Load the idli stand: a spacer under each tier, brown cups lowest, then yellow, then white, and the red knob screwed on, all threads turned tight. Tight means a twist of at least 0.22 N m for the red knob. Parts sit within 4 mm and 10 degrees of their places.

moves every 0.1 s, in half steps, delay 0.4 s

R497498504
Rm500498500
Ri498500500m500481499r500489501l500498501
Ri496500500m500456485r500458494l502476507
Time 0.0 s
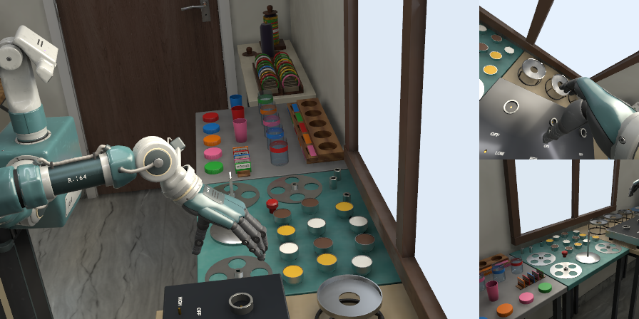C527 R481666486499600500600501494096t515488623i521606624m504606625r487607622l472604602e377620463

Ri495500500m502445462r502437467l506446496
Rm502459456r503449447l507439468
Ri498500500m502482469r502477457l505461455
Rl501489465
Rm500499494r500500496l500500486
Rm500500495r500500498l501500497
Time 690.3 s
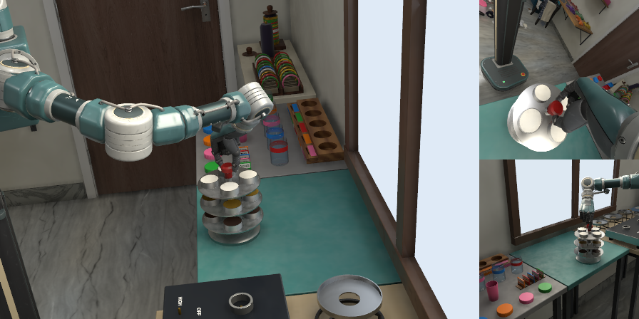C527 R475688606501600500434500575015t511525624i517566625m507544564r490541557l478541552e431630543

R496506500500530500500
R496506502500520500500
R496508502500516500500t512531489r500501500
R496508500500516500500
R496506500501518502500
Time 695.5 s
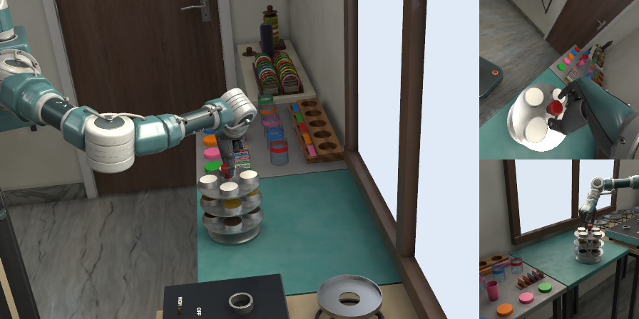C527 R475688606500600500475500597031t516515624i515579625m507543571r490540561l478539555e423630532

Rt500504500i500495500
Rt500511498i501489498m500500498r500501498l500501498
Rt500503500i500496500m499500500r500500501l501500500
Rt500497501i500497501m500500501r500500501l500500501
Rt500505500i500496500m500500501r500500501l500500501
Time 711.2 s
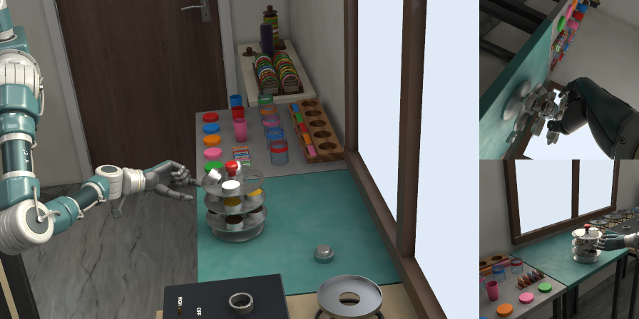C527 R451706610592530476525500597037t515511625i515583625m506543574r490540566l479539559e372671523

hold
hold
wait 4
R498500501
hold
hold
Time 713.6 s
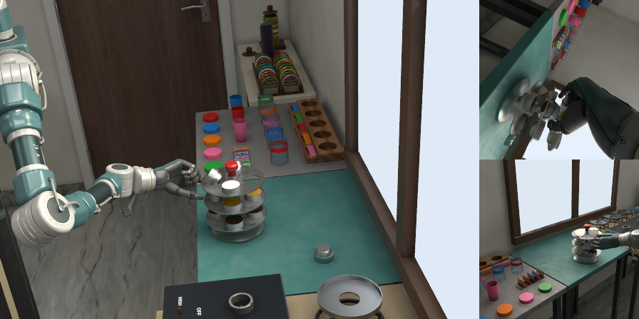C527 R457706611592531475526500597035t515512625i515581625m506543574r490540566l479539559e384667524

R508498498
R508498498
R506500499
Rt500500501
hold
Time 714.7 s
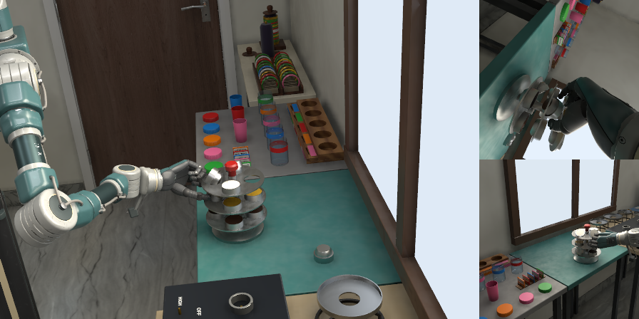C527 R462707609592531475526500597032t515514625i515580625m506543574r490540566l479539560e385667524

Rt500502500i500497500
Rt500505499i501494499m500500498r500500497l500500498
Rm500500497l501500497
Rt500506499i501492499m500500497r500500497
Rm500500497r500500497l501500497
Rm500500497r500500497
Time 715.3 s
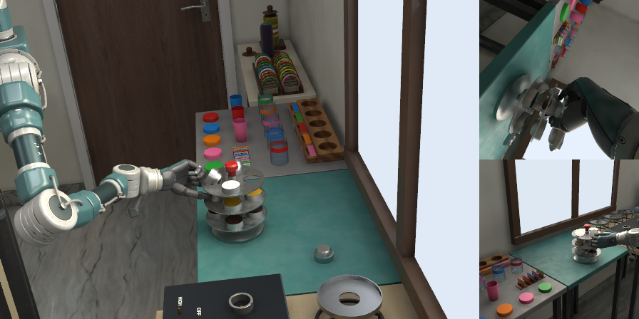C527 R461706609592531475526500597024t515520625i515575626m506543574r490540566l479539560e385666524

Rt501506499m500500497l500500498
hold
Rm500501498r500501498l500501499
hold
R498500501499500498500
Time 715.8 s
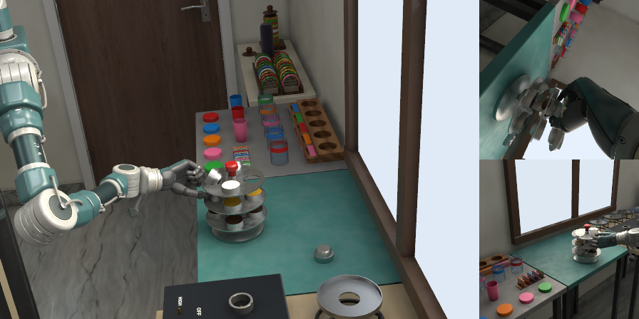C527 R461706609592531476526500597023t515520624i515573625m507543569r490540561l479539555e385666524

R498500501499500494500
R496502502497500490500
R496502502497500486500
R496502502497500486500
R496504502497500486500
R496504502497500486500
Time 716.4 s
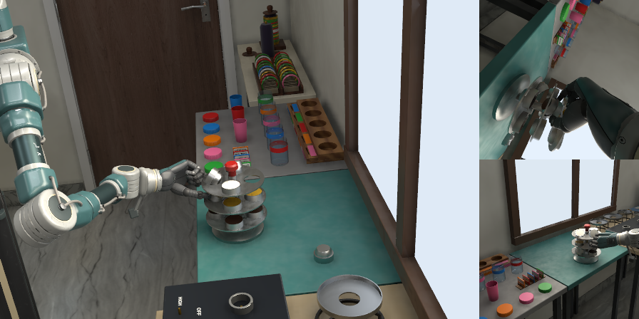C527 R461706609593528475526500597023t515521624i515573625m506544567r490541559l479540554e385667524

R498504501497500486500
R498502501495500487500
R498504501495500487500
R496504502497500486500
R498504501497500486500
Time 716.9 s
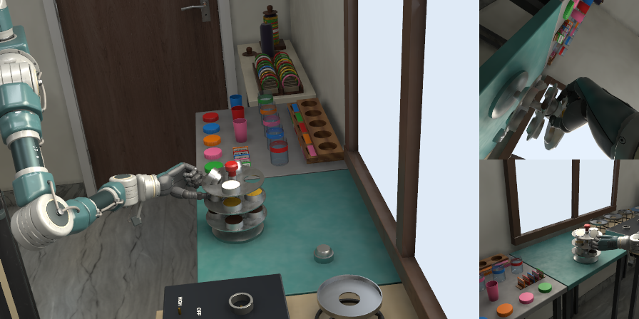C527 R461707609595516475526500597022t515521624i515572625m506544567r490541559l479540554e382670526

R498504501497500486500
R499506503495500487500
R499508503495500487500
R501508502497500486500
R498500501500500500500
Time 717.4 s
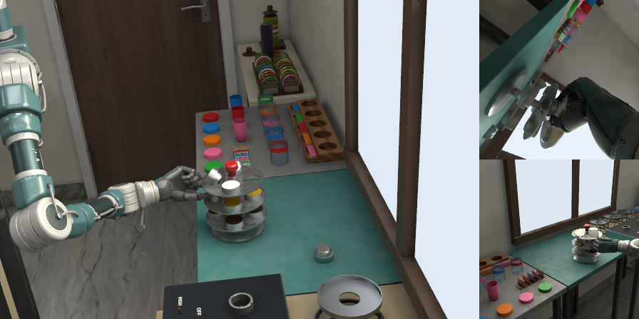C527 R461707609597504475525500597021t515522624i515572625m506544567r490541559l479540554e380673527

Rt503505499r499501499l500500499
hold
hold
hold
hold
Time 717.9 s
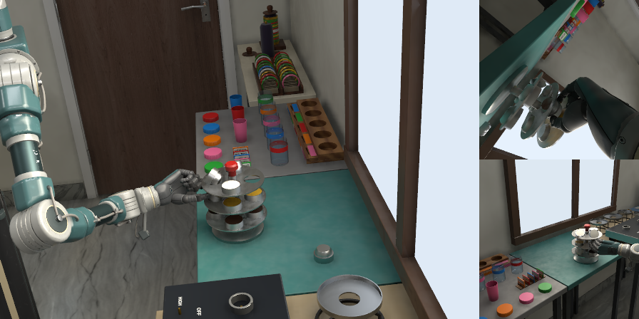C527 R461707610597497474526500597021t514522624i515572625m506544567r490541559l479540554e379675529

hold
R501498502
R501496502
R501494502
R503494501
R504494500t502505500
R506496499t501504500i500496499r500500501l501500501
R506498499m500500501
R506500499
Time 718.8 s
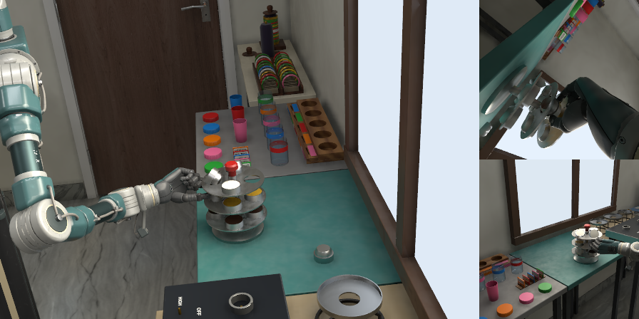C527 R461707610597498474526500597021t516522624i515571625m506544567r490542558l478540553e379674529

R499500503r500500501
R498500501t502506500
Rt502506499m500500499
Rr500500499
R501500502i501495500
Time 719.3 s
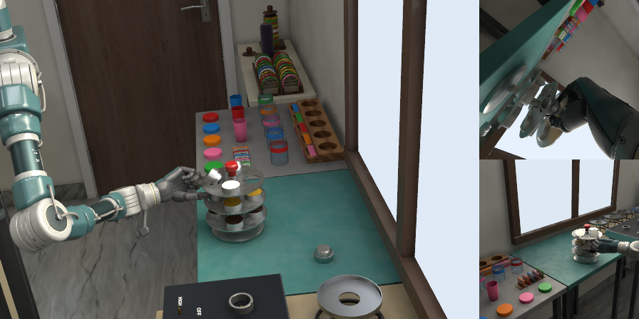C527 R462706609597498475525500597021t515521624i515571625m507544567r490541560l479540554e380674528

hold
hold
hold
R498500501
R496500502
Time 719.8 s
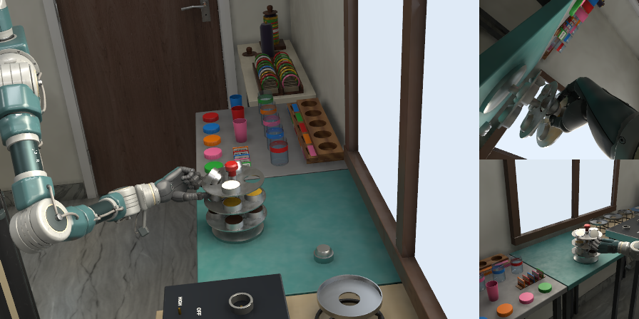C527 R461706609597498474526500597021t515522624i515572625m507544567r490541559l479540554e380674528

R495500503
R496500502498500496500t500503500i500496499l500500499
R496502502497500490500m500500501
R498504501497500486500t500503500r500500501l500500501
R499502503496500484500t500505499
R499502503494500485500
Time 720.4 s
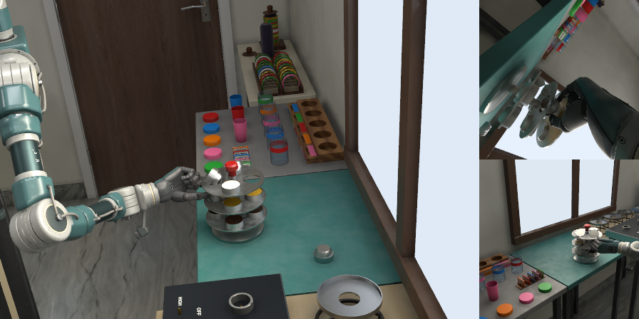C527 R461706610597498474526500597020t516522624i515571626m507544567r490541559l479540554e379674528

R499502503495500487500
R498502501497500490500
R498500501499500494500
hold
hold
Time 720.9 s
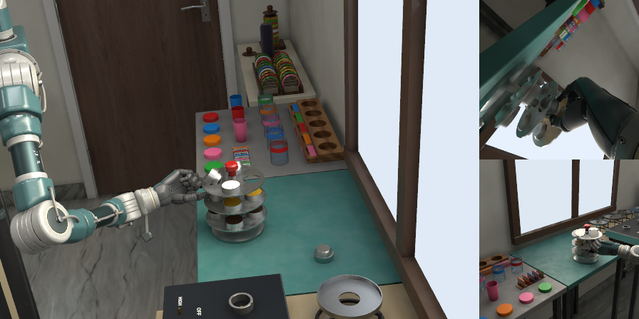C527 R461706610596487475526500597019t515523624i515570625m507544567r490541560l478540555e379676530

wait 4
R501500502
hold
hold
Rt501503500i501496500
Rt500501500i500498500
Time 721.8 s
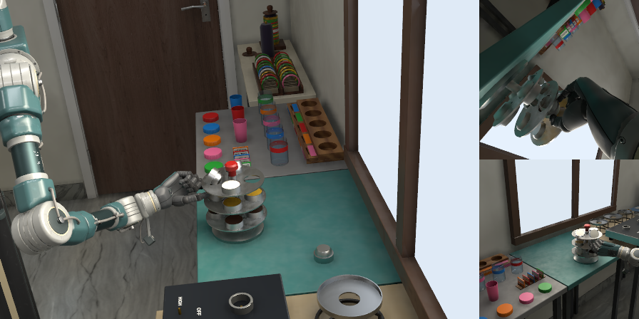C527 R460707610595482475526500597019t515523624i515570625m507544567r490541560l478540555e379677531

Rt500499500i500501500
hold
Rt500498500i500502500
Rt500498500i500503500
Rt501496500i500504500
Rt501491500i500509500m500499503r500500502l500500502
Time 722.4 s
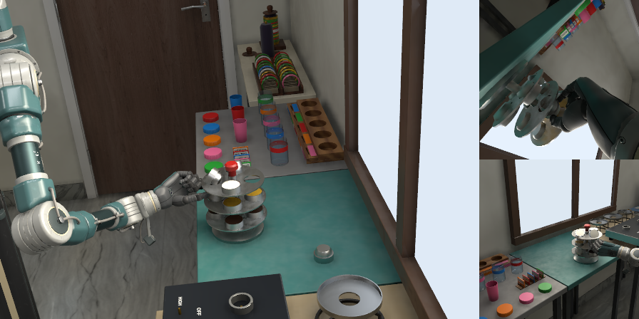C527 R460707610595482475526500597020t515523624i515571625m507544567r490541560l478540555e379677531

Rm500499505r500498503l501499503
Rm500500505r500499504
Rr500499503l501499502
Rm500500502l500500502
Rr500500502
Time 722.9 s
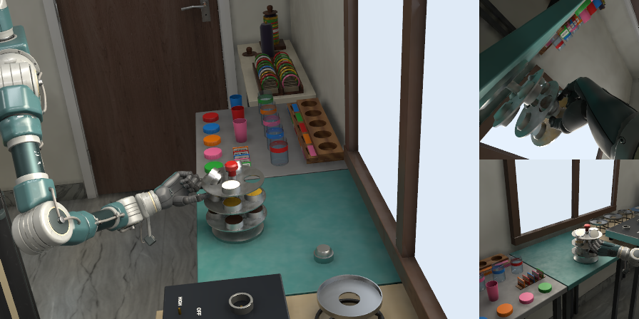C527 R461707610595482475526500597028t515517624i515576625m507544568r490541561l478540555e379677531

R496498502501498502500
R496498500503496505500
R499498498506494511500
R503496496508492511500
R505496497509490513500
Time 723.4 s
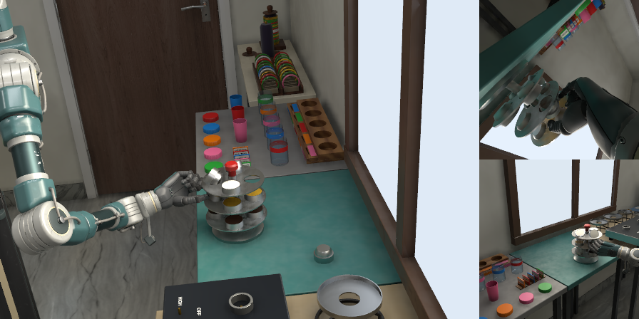C527 R461707610595482475526500597035t515512624i515581625m507543574r490540566l479539559e379677531

R505496497509490513500
R507498496507492514500
R507498496507492512500
R505498497506492511500
R505498497506494508500
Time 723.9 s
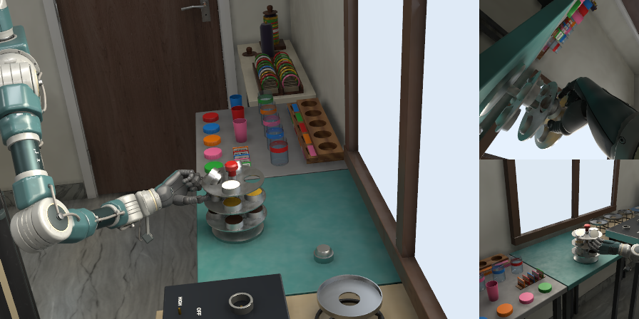C527 R462707609598492481519496598035t515512624i515581625m507543574r490540566l479539560e380673528

R504498498505496506500
R503498501
R500498500
hold
hold
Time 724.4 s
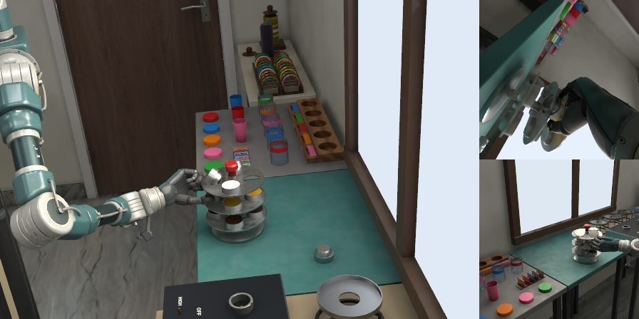C527 R464707608599503486514492599035t515512624i515581625m507543574r490540566l479539560e383668524

Rt500501500i501499500
Rt500505500i501495500
Ri500495500
Rt500505500i500495500
Rt500504500i500495500
Rt500499500i500499500
Rt500504500i500495500r500500499l500500499
Rt500509499i501491499m500500497r500500497l500500497
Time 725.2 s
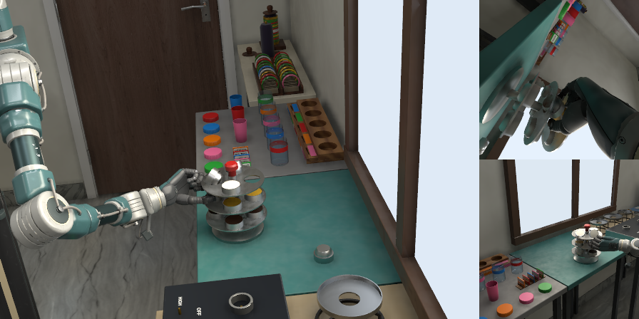C527 R464707608599504487513492599030t515515624i515578625m507543574r490540566l479539560e383668524

Rt500512498i501489498l501500497
Rm500500497r500500497
Rt501512498i501487498m500500497r500500497l501501498
Rm500500497l501500498
Rm500500497r500500497l500500498
